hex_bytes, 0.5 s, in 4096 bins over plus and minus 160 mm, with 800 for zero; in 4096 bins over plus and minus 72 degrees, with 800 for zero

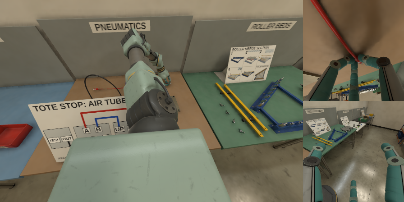R 327 132 -413, 79 35 50, 36 40 -84, 142, tips 0 -82 147, 71 41 147, -71 41 147. L 136 564 683, 40 91 2, -12 3 99, 5, tips 0 21 145, 4 -2 146, -6 -1 147. Base. Head 85 49. Camera 579, 0 76 65, 100 0 0

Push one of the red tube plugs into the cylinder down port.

7FF7F57FF8008008000008008008008008008008008008006FD6003EF7CE9D5867E4580082582382F7E383C7DE7E8840800800800800800
